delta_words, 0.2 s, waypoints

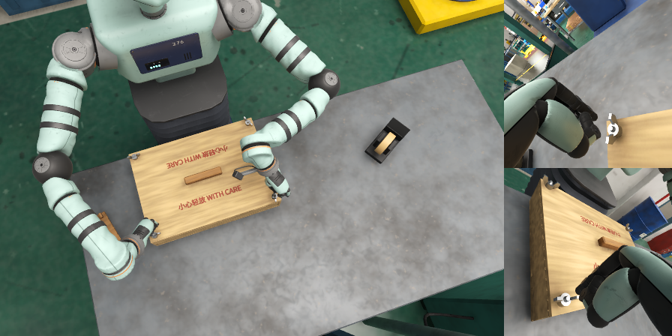R -284 1108 163, 1 100 0, 44 0 90, 0, tips 18 37 68, 15 40 105, 5 37 62. L 85 1108 285, 0 100 0, -77 0 64, 0, tips 17 -36 80, 14 -51 107, 5 -37 73. Base. Camera 2091, 1 95 31, 100 -1 0

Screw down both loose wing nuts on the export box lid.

R right 0t500500500i500500500m500499501 L right 0 open 73t496546524i503465498m499450533 B500500500
